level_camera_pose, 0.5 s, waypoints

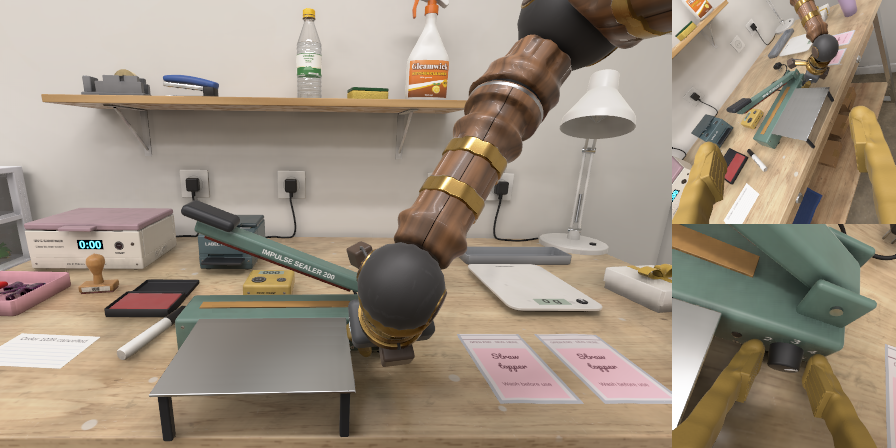R 68 268 422, 6 70 71, 99 -13 5, 34. L -285 -35 92, 64 34 68, 61 32 -73, 100. Head -46 13. Camera 1184, 0 24 97, 100 -1 0
R517567356506570571599487505034 L429491273564534568561532427100 E500500

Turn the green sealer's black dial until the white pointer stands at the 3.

R517567356477568570596528504034 L429491273564534569561532427100
